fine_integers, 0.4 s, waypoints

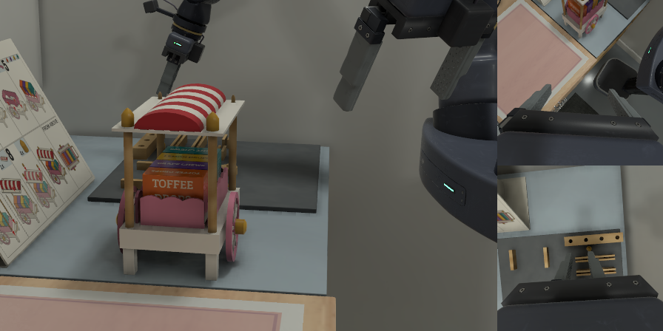R 603 -491 150, 36 -6 -93, -17 -99 0, 30. L 356 403 315, 22 -41 -88, -88 -47 0, 110. Base. Camera 546 1111 444, -7 -96 -28, -100 7 2
60330,-49085,14956,30440,-2550,5713,2976,35628,40343,31484,24290,-14548,5997,11000,0,0,0

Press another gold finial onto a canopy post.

60712,-52194,7747,30208,-2602,6513,2976,35636,40304,31490,24293,-14550,5988,11000,10,4,0
